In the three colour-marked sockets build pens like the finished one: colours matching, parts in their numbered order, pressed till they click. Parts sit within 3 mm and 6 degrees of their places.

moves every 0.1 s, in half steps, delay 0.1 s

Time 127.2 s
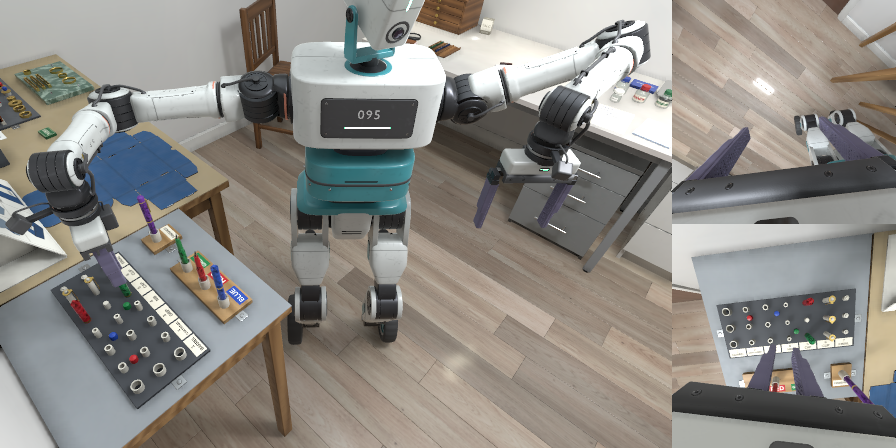C546 R390673374501600500446500584029e385619447 L598652400500600500400500495128e648580456

R407542485
R420548488
R440550491
R463550493
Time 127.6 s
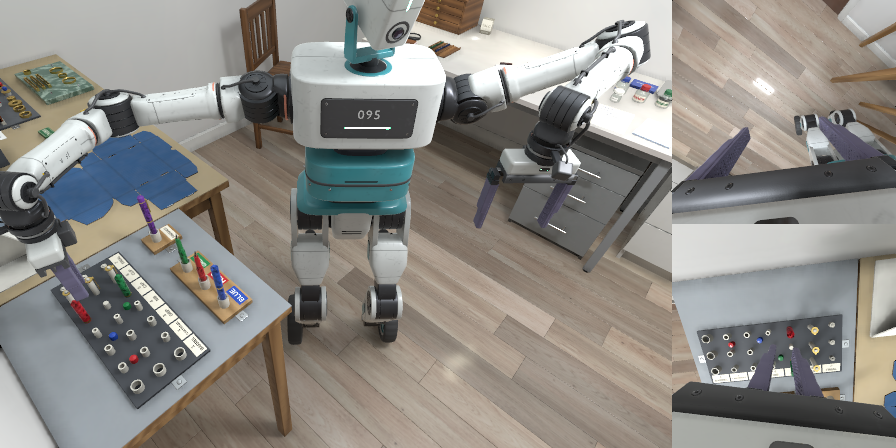C546 R372683371501600500446500584029e385622444 L598652400500600500400500495128e648580456

R484552496
R497548497
R500536500
R502522499
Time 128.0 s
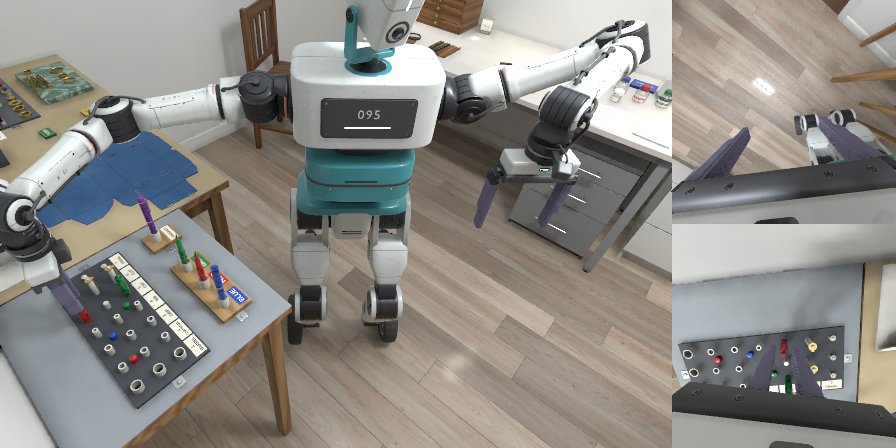C546 R368693370500600500446500584029e386623443 L598652400500600500400500495128e648580456

R502512499
R502508499
hold
hold
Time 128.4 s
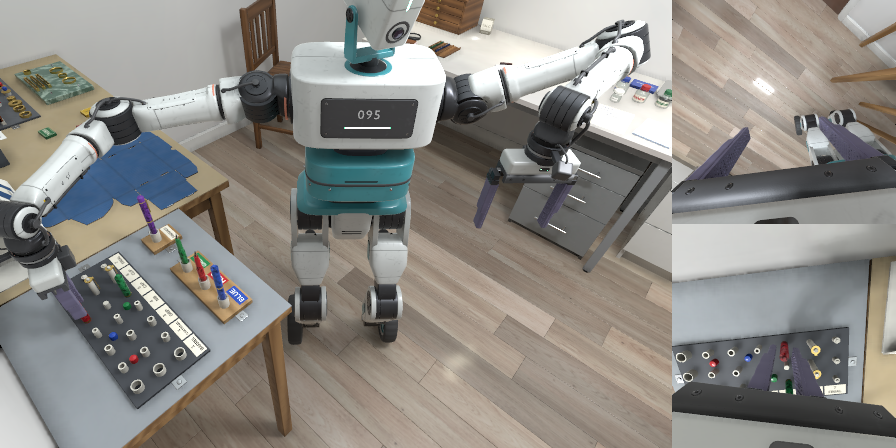C546 R369696370500600500446500584029e386624444 L598652400500600500400500495128e648580456

hold
R500500500500500500471
hold
hold
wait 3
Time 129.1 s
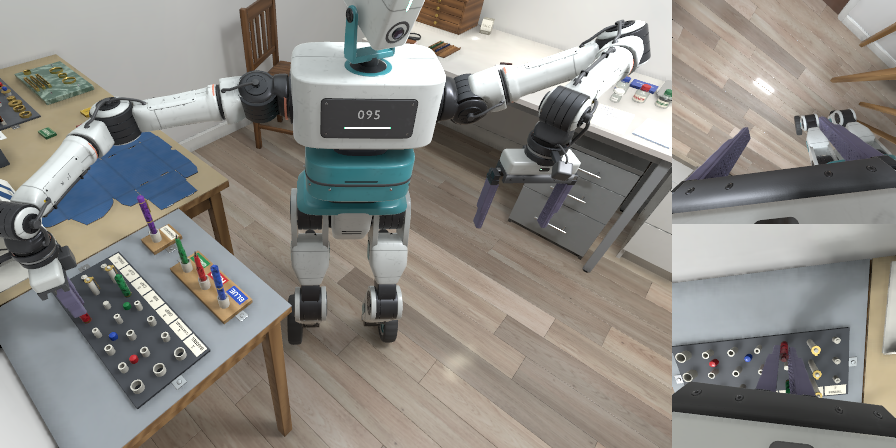C546 R369696370500600500446500584015e386624444 L598652400500600500400500495128e648580456

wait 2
R500492500
R500480500
R500460500
R502438501
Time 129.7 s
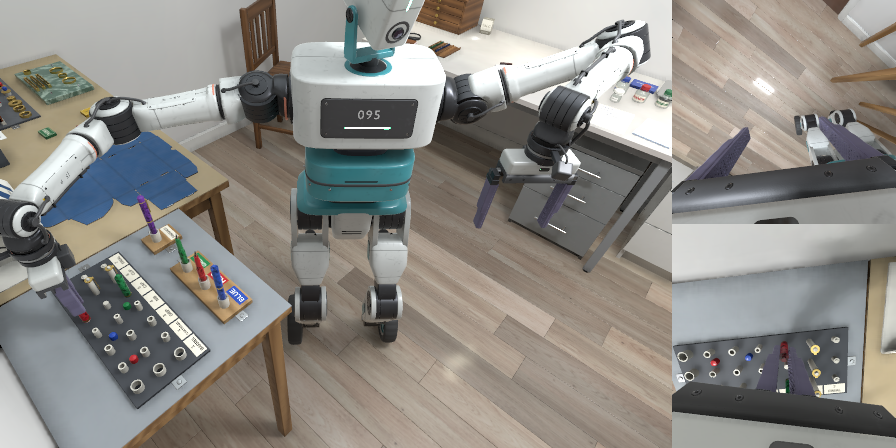C546 R369694370500600500446500584015e386623444 L598652400500600500400500495128e648580456

R514422505
R533418514
R551422522
R567430526
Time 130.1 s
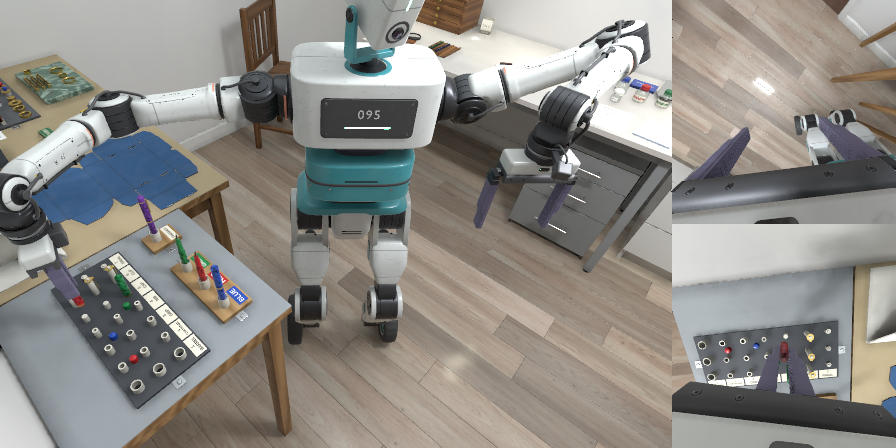C546 R373676372500600499446500584015e385620447 L598652400500600500400500495128e648580456

R578440529
R585448532
R585454534
R590460535
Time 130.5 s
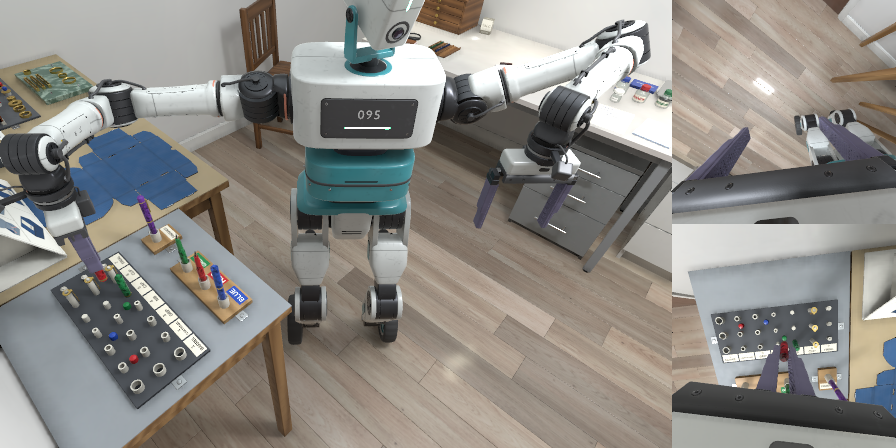C546 R390663379499600499446500584015e384617452 L598652400500600500400500495128e648580456

R592466536
R594470536
R596476535
R598484535
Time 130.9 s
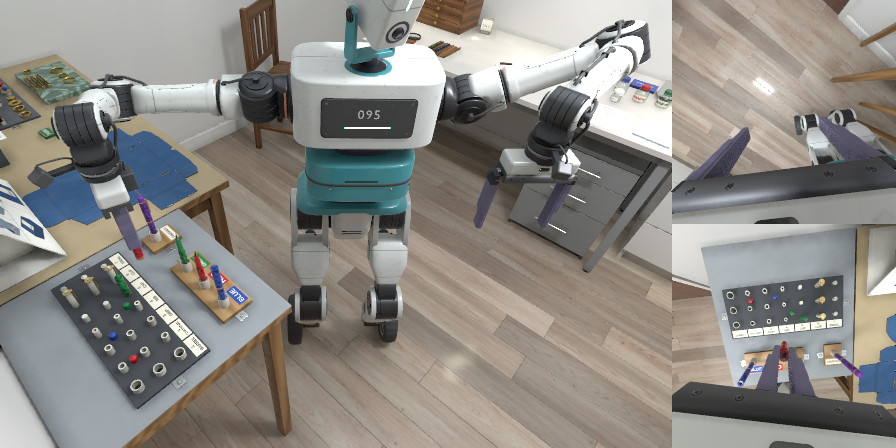C546 R410656387499600499446500584015e384616452 L598652400500600500400500495128e648580456

R589494533
R573508528e501498489
R551524520
R527536509
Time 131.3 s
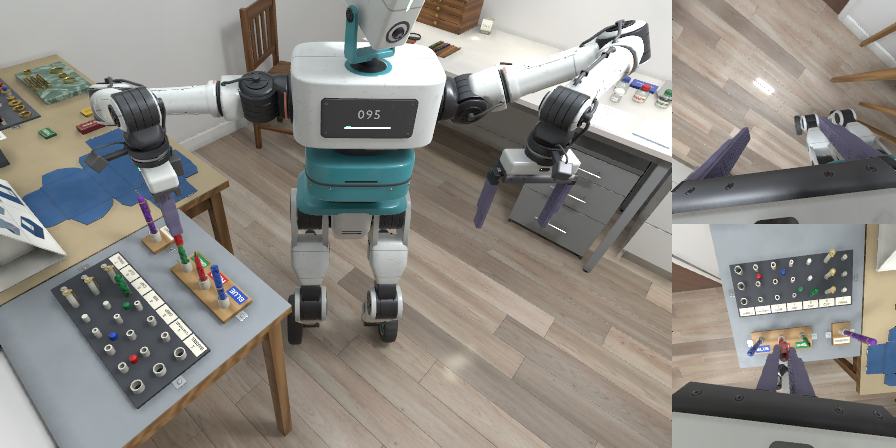C546 R427655394499600499446500584015e384616449 L598651400500600500400500495128e648579456

R511538503
R504532499
R501522498
R500514500
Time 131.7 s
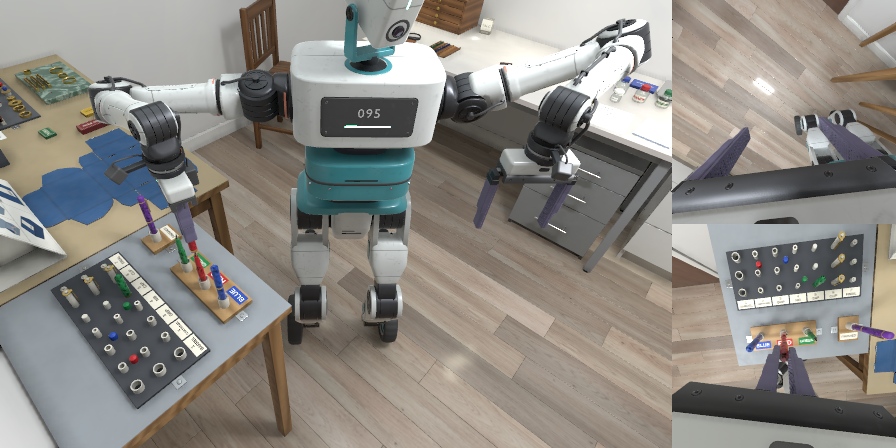C546 R429663395500600500446500584015e384617451 L598652400500600500400500495128e648579456

R500506500
R500502500
hold
hold
hold
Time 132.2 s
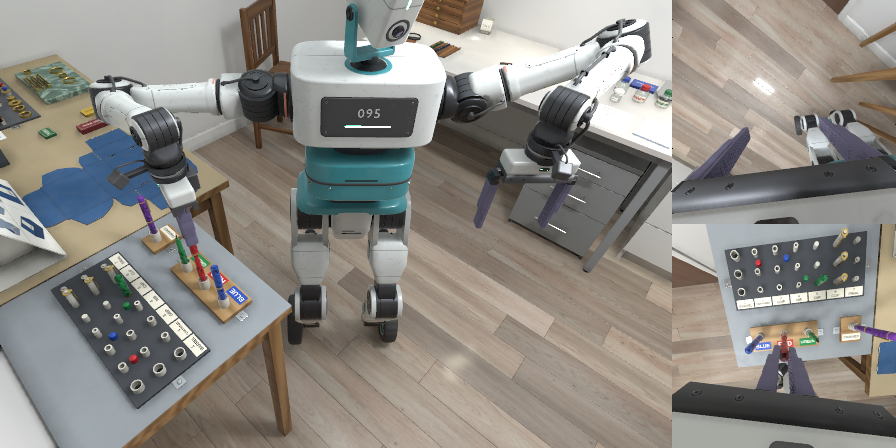C546 R429664395500600500446500584015e384616452 L598652400500600500400500495128e648579456

R500504500
R500508500
R500510500
R500510500
R500510500
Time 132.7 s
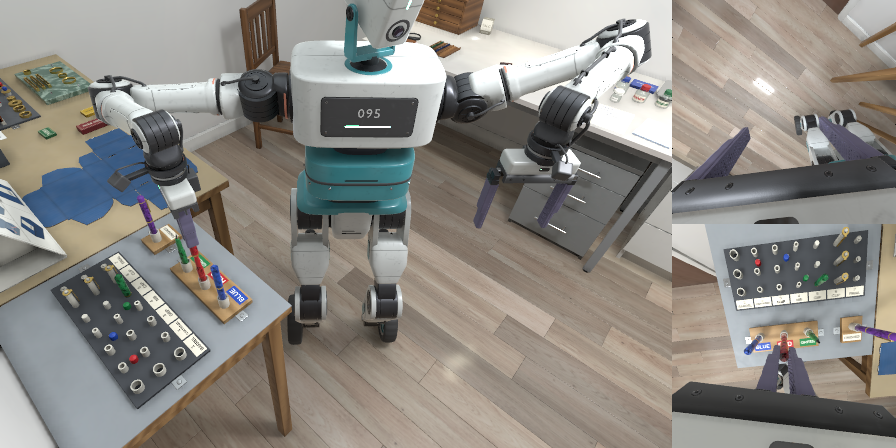C546 R429666395500600500446500584015e384616452 L598652400500600500400500495128e648579456

R500512500
R500512500
R500512500
R500510500
